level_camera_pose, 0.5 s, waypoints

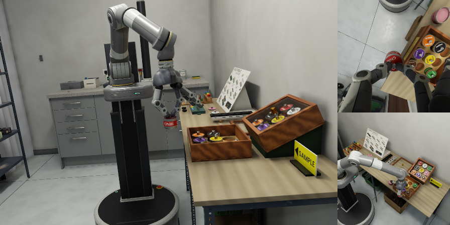R -15 246 1055, 0 100 0, 91 0 41, 6, tips 0 -16 174, 30 126 156, 0 14 177, -30 126 155. Base. Camera 439, -2 23 97, 100 8 0
R496561514500600500591500541006t500500500i500500500m500500500r500500500 B500500500

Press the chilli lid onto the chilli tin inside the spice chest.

R496561514500600500591500541000t500527487m500459475 B511500502
